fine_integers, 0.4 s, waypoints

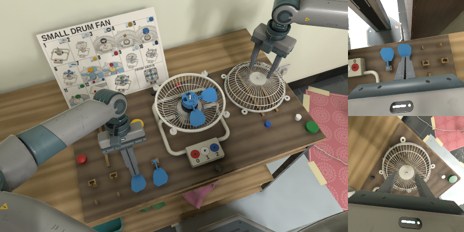R 644 -245 126, 0 0 -100, -87 -50 0, 64. L 449 302 64, -42 0 -91, 0 100 0, 3. Base. Camera 150 250 849, 49 -15 -86, -33 -94 -2
64442,-24520,12553,-27161,15726,-46,6438,44945,30182,6401,-56,-27046,-35,261,0,0,0

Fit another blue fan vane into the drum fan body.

64433,-24513,12564,-27160,15726,-40,6438,46614,27981,13478,5217,-27706,-828,0,2,-11,0
